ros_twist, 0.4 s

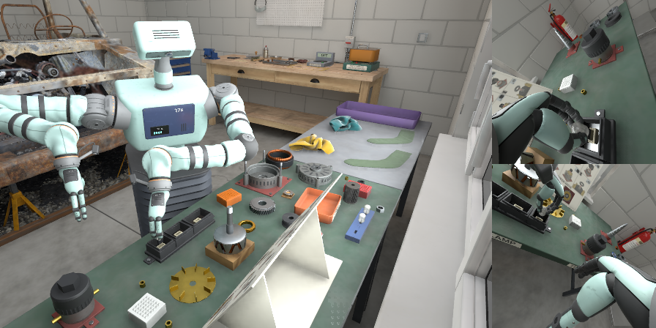R 374 -321 113, -12 0 -99, 99 0 -12, 81, tips 13 -10 103, 18 89 104, 3 90 105. L 526 -139 68, 0 0 -100, -97 25 0, 12, tips 12 -26 104, 20 -49 105, 5 -51 105. Base. Camera 1235 -213 606, -81 39 -43, 43 90 1

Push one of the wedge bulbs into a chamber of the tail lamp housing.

right_twist: {linear: {x: 0.000, y: 0.000, z: 0.000}, angular: {x: 0.00, y: 0.00, z: 0.00}}
right_gripper: {position: 0.081}
right_thumb: {thumb_x: 0.000, thumb_y: 0.000, thumb_z: 0.000}
right_index: {index_x: 0.000, index_y: 0.000, index_z: 0.000}
right_middle: {middle_x: 0.000, middle_y: 0.000, middle_z: 0.000}
left_twist: {linear: {x: 0.008, y: 0.002, z: -0.004}, angular: {x: -0.03, y: 0.05, z: 0.05}}
left_gripper: {position: 0.000}
left_thumb: {thumb_x: 0.000, thumb_y: 0.000, thumb_z: 0.000}
left_index: {index_x: 0.000, index_y: 0.000, index_z: 0.000}
left_middle: {middle_x: 0.000, middle_y: 0.000, middle_z: 0.000}
cmd_vel: {linear: {x: 0.000, y: 0.000}, angular: {z: 0.000}}
